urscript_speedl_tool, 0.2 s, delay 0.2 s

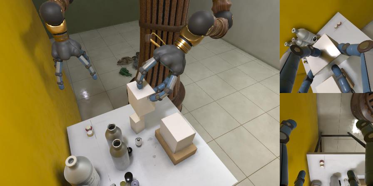R -339 491 645, 0 100 0, 94 0 -34, 195, tips 0 -110 179, 109 0 179, 0 109 179, -109 0 179. L 15 417 441, -63 71 -32, -45 0 89, 87, tips 0 54 179, 34 0 177, 0 -53 179, -34 0 177. Camera 696, -2 71 71, 100 3 0

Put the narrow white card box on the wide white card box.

speedl(in_tool([0.000, 0.000, 0.000, 0.00, 0.00, 0.00]), a=5) # right
rq_move(0) # right
set_thumb([0.000, 0.000, 0.000]) # right
set_index([0.000, 0.000, 0.000]) # right
set_middle([0.000, 0.000, 0.000]) # right
set_ring([0.000, 0.000, 0.000]) # right
speedl(in_tool([-0.088, -0.180, -0.093, -0.01, 0.02, 0.02]), a=5) # left
rq_move(161) # left
set_thumb([0.000, 0.000, -0.005]) # left
set_index([0.000, 0.000, 0.000]) # left
set_middle([0.000, 0.000, 0.000]) # left
set_ring([-0.004, 0.004, 0.006]) # left
